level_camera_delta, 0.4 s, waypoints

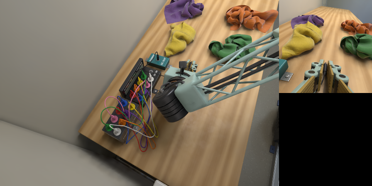R 154 589 457, 36 50 79, 91 0 -41, 10. Base. Camera 615, -13 87 48, 99 14 0

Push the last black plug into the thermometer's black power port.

R490356504473509523490 B500500500
